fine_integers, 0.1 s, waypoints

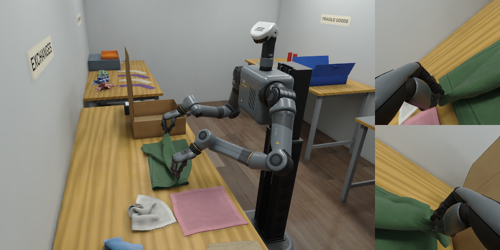R 519 -233 130, 19 -3 -98, 96 -22 19, 0, tips 16 36 124, 24 51 125, 6 53 126, -13 48 120. L 529 148 83, 16 1 -99, -99 -4 -16, 0, tips 16 -41 123, 24 -53 126, 6 -54 126, -13 -48 121. Base. Camera 750 1300 860, -21 -89 -41, -98 22 1
51886,-23345,12967,23410,18643,2027,0,1634,3626,12442,2385,5146,12525,560,5341,12576,-1262,4759,12048,52868,14785,8308,-21812,20876,-1657,0,1566,-4099,12334,2401,-5334,12577,560,-5351,12642,-1261,-4763,12135,0,0,0

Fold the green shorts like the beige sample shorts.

48717,-24826,10572,23215,18514,2311,0,2229,7417,10571,2169,2863,11461,560,4020,11855,-1263,4793,12046,51887,14238,7102,-21280,20394,-2469,0,2210,-7415,10532,2201,-3029,11459,560,-4040,11894,-1215,-4760,12135,-64,0,5
